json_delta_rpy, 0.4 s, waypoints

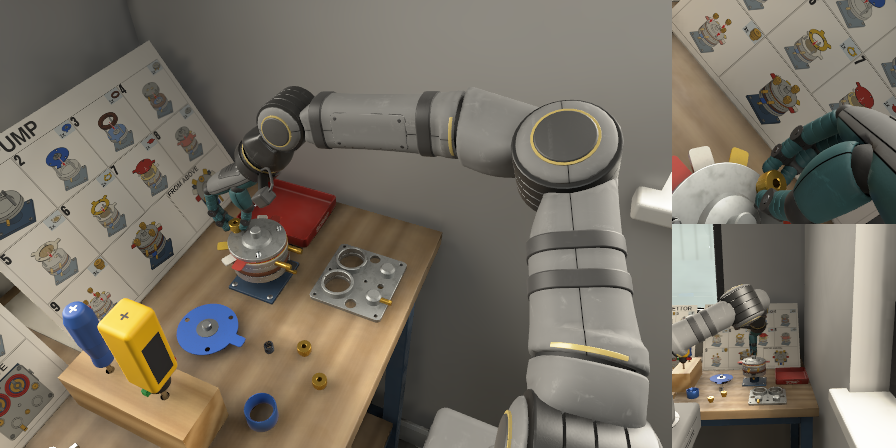R 534 -232 108, -2 0 -100, 99 11 -2, 11, tips 12 27 104, 21 50 105, 5 51 105. Base. Camera 143 204 638, 33 -64 -69, -90 -43 -3

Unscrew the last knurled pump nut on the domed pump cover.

{"arm": {"position": {"x": 0.5, "y": -1.2, "z": 0.4}, "rotation": {"roll": 0.6, "pitch": -1.1, "yaw": 49.1}, "grip": 0.00, "thumb": {"thumb_x": 0.6, "thumb_y": 14.8, "thumb_z": -5.1}, "index": {"index_x": -1.7, "index_y": -7.6, "index_z": -2.7}, "middle": {"middle_x": -0.4, "middle_y": -5.9, "middle_z": -2.4}}}
